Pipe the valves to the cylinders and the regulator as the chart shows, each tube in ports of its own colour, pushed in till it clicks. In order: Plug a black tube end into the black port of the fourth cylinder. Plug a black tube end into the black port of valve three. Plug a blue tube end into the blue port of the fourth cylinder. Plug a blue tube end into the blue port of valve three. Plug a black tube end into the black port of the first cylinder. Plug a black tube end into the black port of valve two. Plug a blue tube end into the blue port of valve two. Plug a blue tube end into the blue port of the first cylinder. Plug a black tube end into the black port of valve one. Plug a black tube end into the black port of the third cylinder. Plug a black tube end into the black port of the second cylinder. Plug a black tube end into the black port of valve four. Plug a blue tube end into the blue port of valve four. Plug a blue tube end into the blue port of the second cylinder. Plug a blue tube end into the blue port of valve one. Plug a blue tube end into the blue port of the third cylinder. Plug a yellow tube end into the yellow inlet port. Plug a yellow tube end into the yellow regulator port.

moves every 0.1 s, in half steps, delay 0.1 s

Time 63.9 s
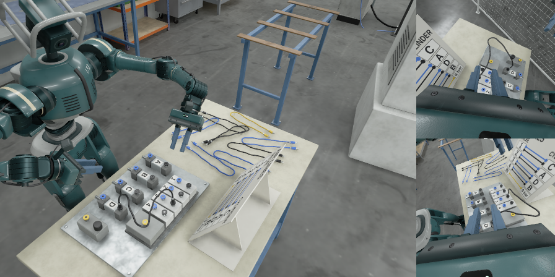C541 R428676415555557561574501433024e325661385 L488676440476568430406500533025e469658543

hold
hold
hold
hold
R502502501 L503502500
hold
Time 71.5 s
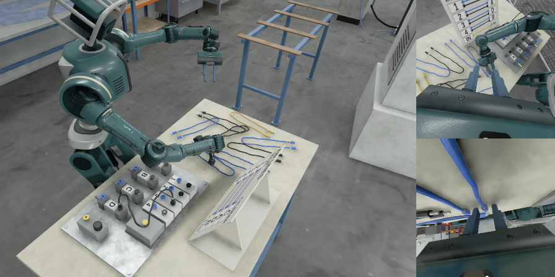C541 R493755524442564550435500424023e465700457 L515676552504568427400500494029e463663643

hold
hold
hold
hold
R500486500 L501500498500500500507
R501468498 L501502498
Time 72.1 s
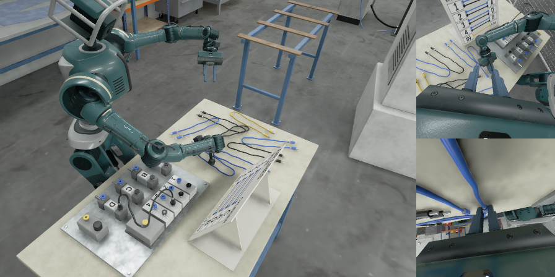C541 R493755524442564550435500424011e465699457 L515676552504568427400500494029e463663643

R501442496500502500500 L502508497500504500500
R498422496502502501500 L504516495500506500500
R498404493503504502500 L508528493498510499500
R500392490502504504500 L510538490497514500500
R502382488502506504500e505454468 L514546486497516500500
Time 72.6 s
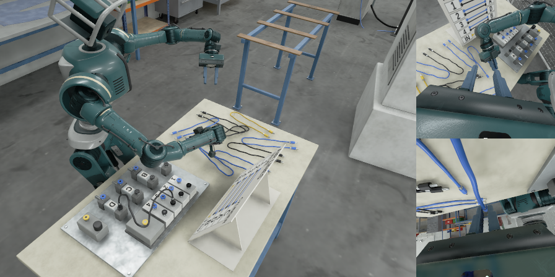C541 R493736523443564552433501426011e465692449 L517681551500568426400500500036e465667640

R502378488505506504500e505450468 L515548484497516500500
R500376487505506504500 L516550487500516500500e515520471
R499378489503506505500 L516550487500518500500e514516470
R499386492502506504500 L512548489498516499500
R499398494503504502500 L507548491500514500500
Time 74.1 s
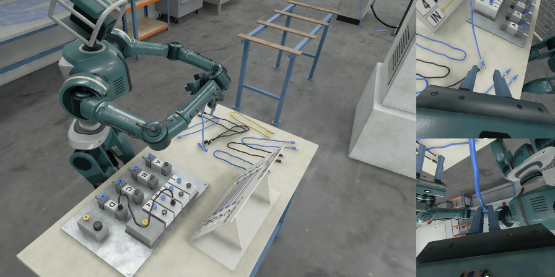C541 R492669526446558561426500433011e471666448 L513722548477572435406500534036e467683631

R496466512 L485536503503506500500
R497478507 L490524503501504498500
R499488504 L496512502
hold
hold
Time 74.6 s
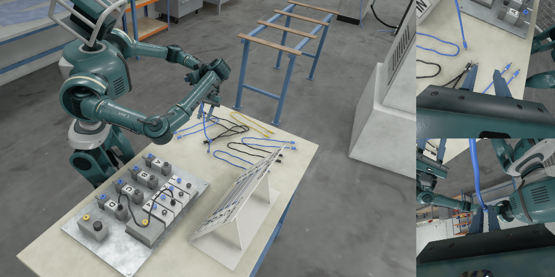C541 R491662529446557562425501434011e472664449 L510729549475574438407500538036e466685631

hold
hold
hold
hold
hold
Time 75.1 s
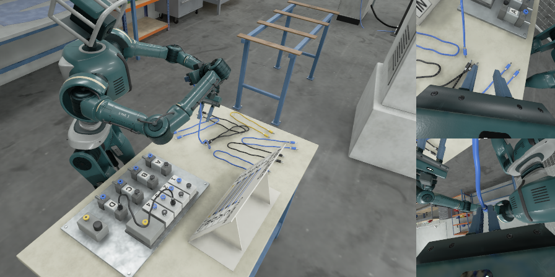C541 R491662529446557562425501434011e472664449 L510729549475574438407500538036e466685631

hold
hold
hold
L512502492511504496500
L526504480523508490500
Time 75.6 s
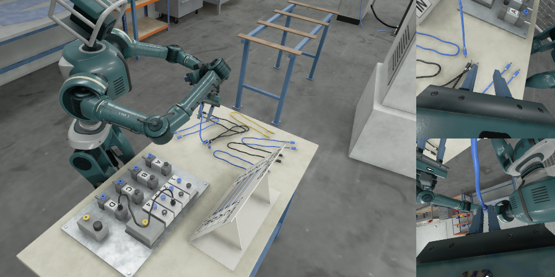C541 R491662529446557562425501434011e472664449 L510729549475575438407500538036e467684630

L541512461539510483500
L548524449549514477500e546450391
L541540443546514478500
L527552440537512479500
L515562440529508482500
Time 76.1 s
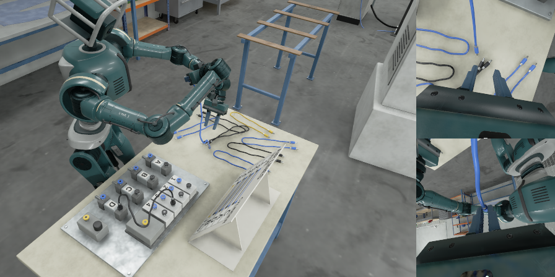C541 R491663528446557562425501434011e472664449 L521736537484595472412499548036e477676602

L507562444524506486500
L498554458515504491500
L494542469507502495500
L494530482
L493518489500500497464
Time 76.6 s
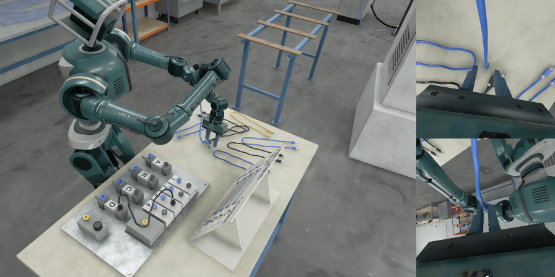C541 R491662529446557562425501434011e472664449 L521749525491599487414499551036e475681586

L497508495
L498504499500500500500
hold
hold
hold
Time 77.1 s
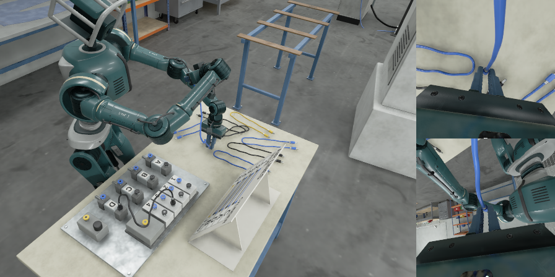C541 R491662529446557562425501434011e472664449 L520751525492599487414500551012e475681586

hold
hold
hold
hold
R500502500498500499500 L500496500
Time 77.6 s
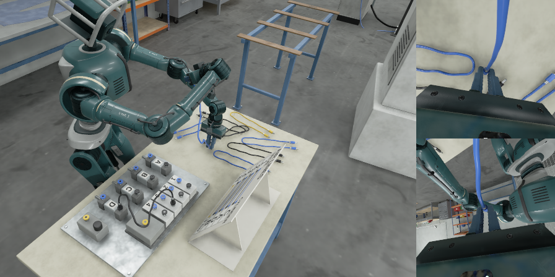C541 R491662529446557562425501434011e472664449 L520751525492599487414500551012e475681586

R500508500492498494500 L500480500
R498516499486496486500 L502460501500498500500
R498530499476492476500 L507436511496492502500
R498544499463488466500 L515418520495484503500e511456534
R498554499457486458500 L523414532491474505500e509454546
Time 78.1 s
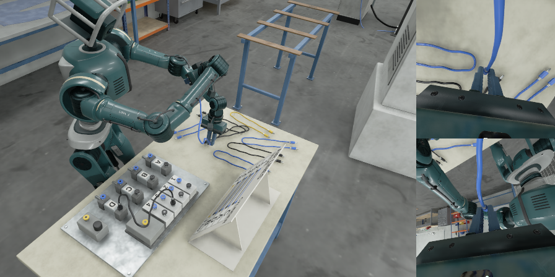C541 R491668528452572550428501430011e473659451 L521741526492599485412500548012e477675591

R498560499455484451500 L529416541488464506500
R497564498452484444500e498448512 L533418549485458506500
R497566498452482441500e496440512 L535418556483454505500
R498566496455482438500 L531428563479448504500
R498566496458482441500 L528440571473442502500
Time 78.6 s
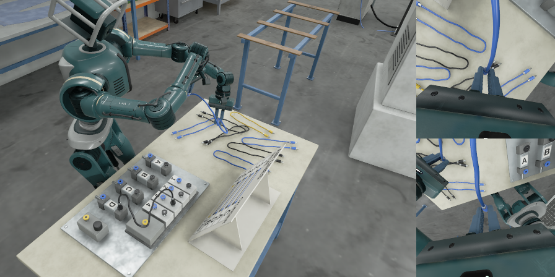C541 R491684527491599507441500420011e473648455 L530718538496595470401500513012e477667610

R498562496462484442500 L524452578468438498500
R500558497465484444500 L519460582468436495500e453504623
R498554499470486445500e506474543 L516466579471436492500e444500612
R497550498474486449500e503464554 L514470572473442489500e444500596
R498540496480488458500e504476547 L512476558479454491500
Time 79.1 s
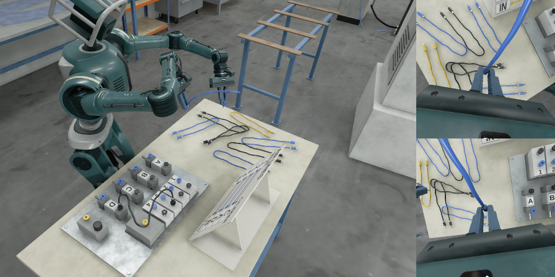C541 R490700527544587478454501411011e474641467 L535706559525583450410500456012e465667640

R500526497487492472500e504494537 L507482539485470493500
R501514498 L503492518493484497500
hold
L502500501
R500500500500500500500
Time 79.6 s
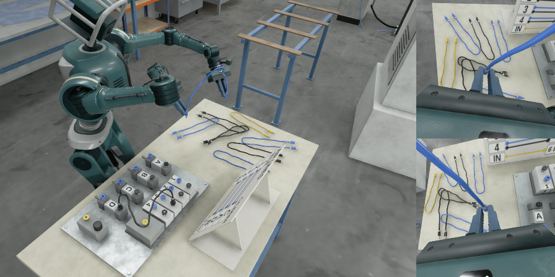C541 R490705526559576474459501409011e475641471 L537703567538577449420499439012e460668646

hold
B500500499
B497497493
B492493482
B487488469
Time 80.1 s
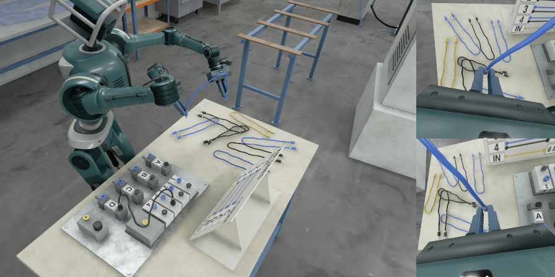C541 R489705525559576473457500410011e472641468 L537703564537577448419499441012e461668643

L498498496501500498500 B482483456
B477479446
B473476437
B470474431
B469472426
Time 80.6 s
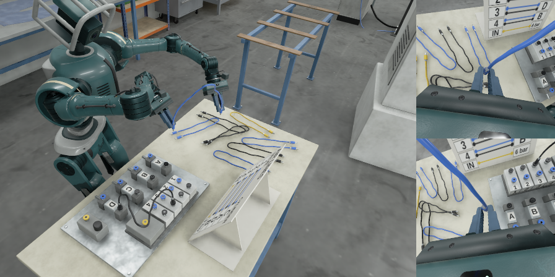C541 R472705495552576462441501419011e442641441 L526703525527577442410500457012e468668614

B467471423
B467472423
L497498500 B468473426
B471475432
R500500503 B474477438
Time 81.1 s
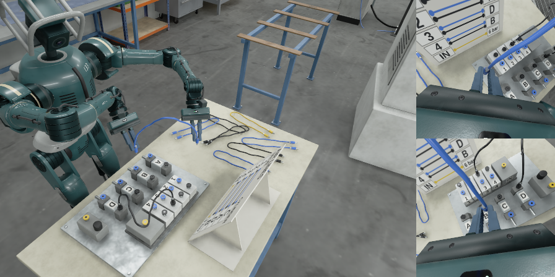C541 R438705460540576449421501439011e395641416 L498703473510577437401500484012e468668575

B478480447
B483484458
B488488470
B493493482
hold
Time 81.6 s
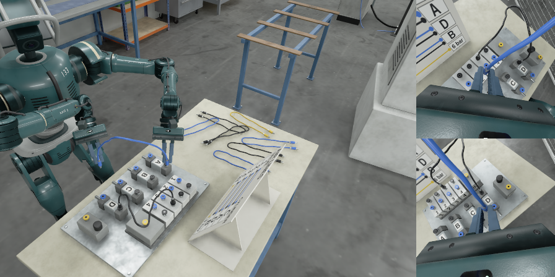C541 R414705444531576443412501453011e369641409 L476703447500577436400500500012e463668556

hold
hold
hold
hold
hold
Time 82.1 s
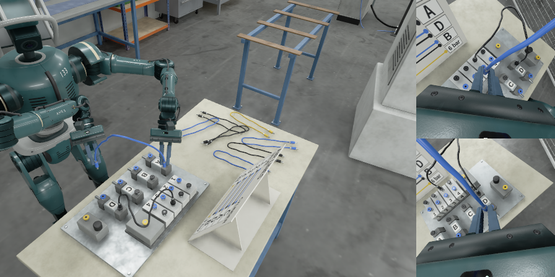C541 R414705444531576443412501453011e369641409 L476703447499577436400500501012e464668556

hold
hold
hold
hold
R502514494 L498514493
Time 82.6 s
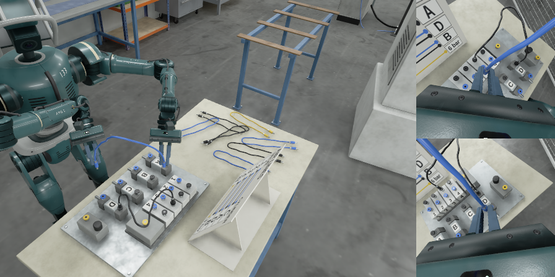C541 R414705444531576443412501453011e369641409 L476703447499577436400500501012e464668556

R504532488497502500500 L497532485497500500500
R509558479 L495560471494502501500
R511578473497502498500 L494578462493502499500
R510582472e507542495 L493580464493500499500
R509570479498500499500 L494568472
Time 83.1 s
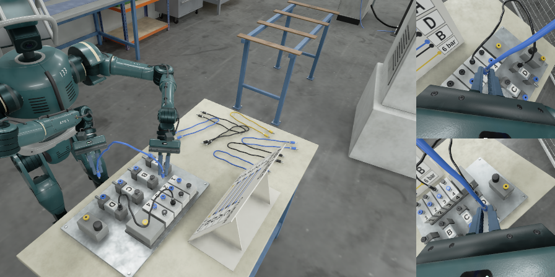C541 R416719439530575441411500455011e371650408 L474717440499574433400500502012e462676551

R507550488 L498550483
R505532491 L499534492
R501516496 L500516497
hold
hold
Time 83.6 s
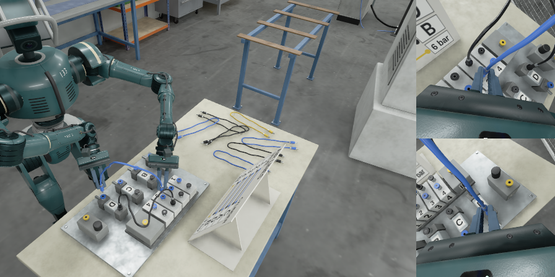C541 R417729436530574440411500455011e371654408 L474727437499573432400500502012e461680548

L500500500
hold
hold
hold
R503500500
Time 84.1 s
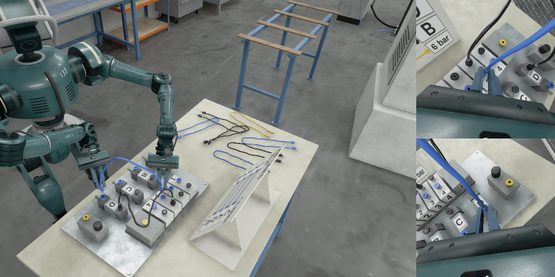C541 R417729436530574441411500455011e371654408 L474727437499574432400500502012e461680548

L500498500500502500500
R502500501
L500500500
hold
R497504500 L501504498
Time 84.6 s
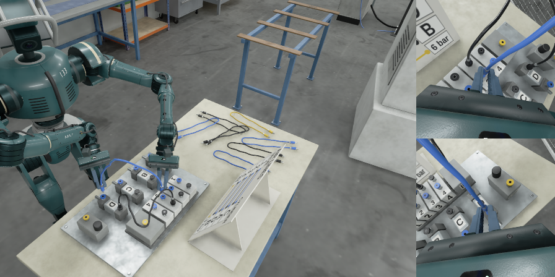C541 R417729436530574441411500455011e371654408 L474727437498574432400500502012e461680548

R496514499 L504510498
R494522498 L504516498e498502499
R496528499502500501500 L504522498e498504496
R497526500 L503522500e498506496
R497520500 L502520501
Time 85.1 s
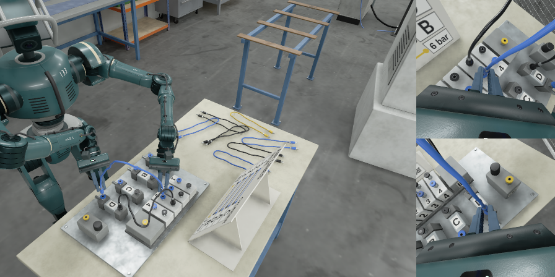C541 R416734436530575441411500455011e372658408 L475731436498574432400500502012e461682547

R499512502 L500510500
hold
R500504500
L500506500
hold
R500506500 L500510500
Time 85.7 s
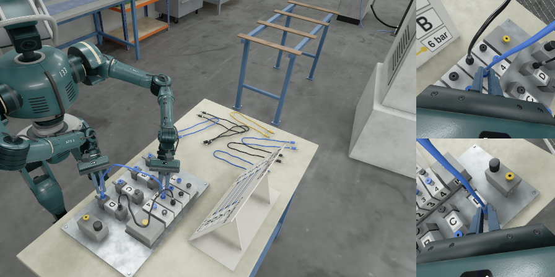C541 R416736436530574441411500455011e372659408 L475732436498573432400500502012e461682547

R500514500 L500516500
R500520500 L500522500
R500524500 L500526500
R500526500 L500530500502500501500
R500526500 L500532500
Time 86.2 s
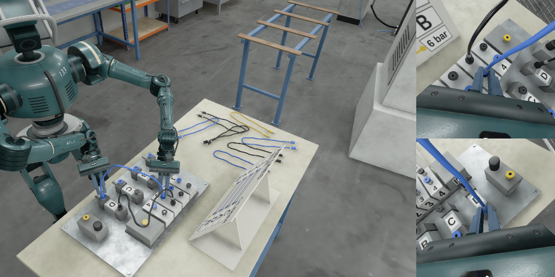C541 R416738436531573440411500455011e373661409 L475734437499572431400501502012e460684547

hold
R500512500 L500518500
R500506500e498492499 L500512500
R500498500 L500504500
R500494500 L500500500
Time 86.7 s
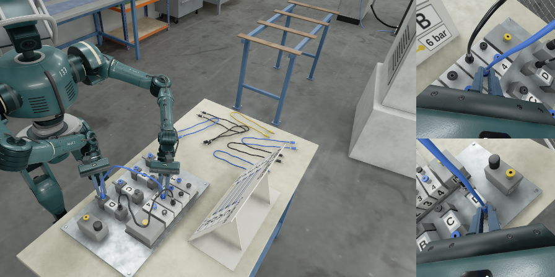C541 R416739436530575441411500454011e373660409 L475735436498573431400500502012e460683547

hold
hold
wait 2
R500498500
R500502500 L500500500
R500506500
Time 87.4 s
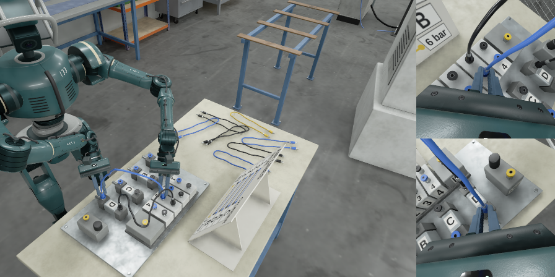C541 R416739436530575441411500454011e373660408 L475735436498573432400500502012e460683547

R500510500498500499515 L500500500500500500514
R500510500500500500513 L500500500500500500513
hold
hold
hold
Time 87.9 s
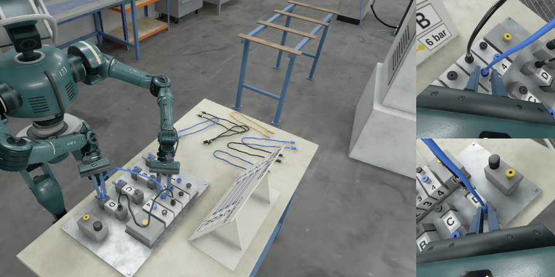C541 R416739436530574440411500455011e373660409 L475734437498573432400500502025e460683547

hold
R500504500
hold
R499498502 L500498500
R498492506 L501494506
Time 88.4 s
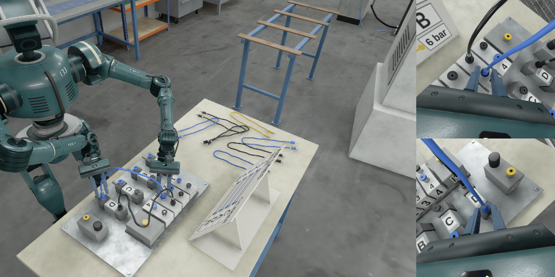C541 R416740436530575441411500455024e373661409 L475734436498573432400500502025e460683547

R493480512 L500484513
R488456521502500501500 L501466524
R485434529505500504500e497458500 L502446530
R487414526511500506500 L501424521502498501500
R489400520515498507500 L500410510504498501500
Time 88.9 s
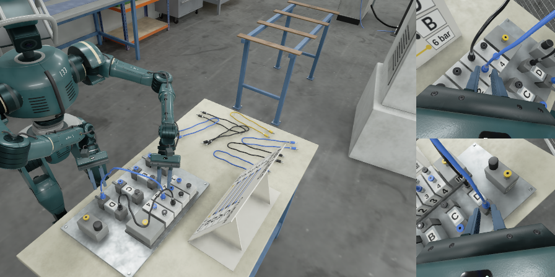C541 R413729441529577443411500454024e372653408 L475726442499573432400500502025e462678553

R493392512520498511500 L500398503e510448497
R493388509521498512500 L498394499504500501500e508444493
R495384509523498513500 L501390498506500499500
R495384509523498513500e460446489 L501390496
R495384509523498513500 L501392496503498500500
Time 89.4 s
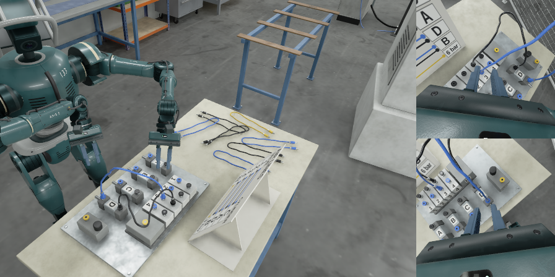C541 R412699444522589459412500453024e360638403 L475697442499576435400500501025e464664551

R497388510521498512500 L501396496504498501500
R497418507515498510500e478460505 L501422496
R499450504511500506500e480460509 L501452496
R499478502e489476507 L500480500
Re498492503
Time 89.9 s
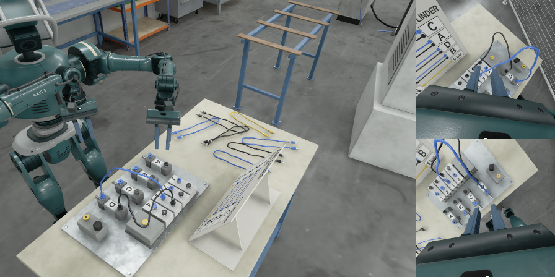C541 R411676446515595474412500452024e354629404 L475677441499577436400499500025e463656547

hold
hold
hold
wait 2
L503500500
hold
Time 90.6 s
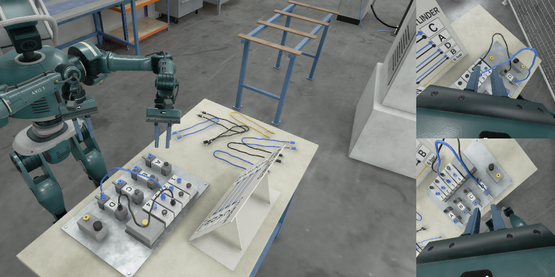C541 R411676446515595474412500452024e354628404 L475676441500577436400500500025e463656547

L500500500
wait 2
B501501501
B502504502
B504509505
B506514507
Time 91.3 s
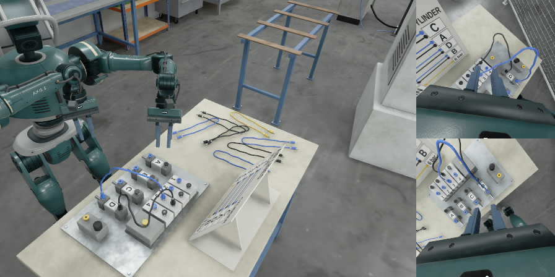C541 R413676447515595474413500451024e357628405 L477676443500577436400500500025e465656549

B508519510
B510523512
R502500501 B511527514
B513530515
B514532517
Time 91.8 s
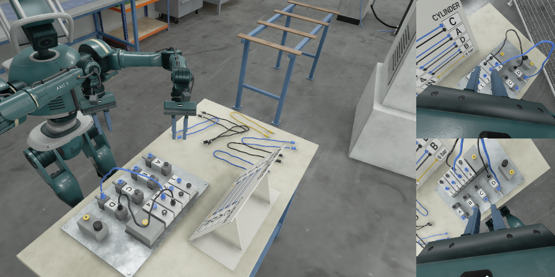C541 R428676458516595474415500447024e374628413 L493676457503577436400500495025e475656562

B515534518
B515537519
B515538520
B516538520
B516538520
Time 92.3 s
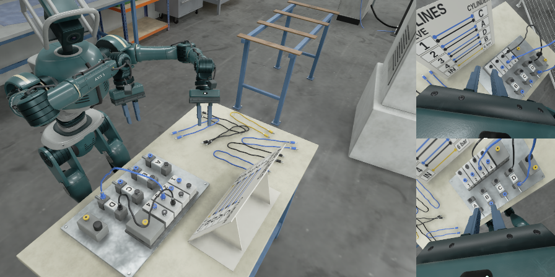C541 R450676475518595476419500441024e400628426 L515676479507577437401500488025e490656582

B516537519
B515536519
B514533518
B513531516
B512528515
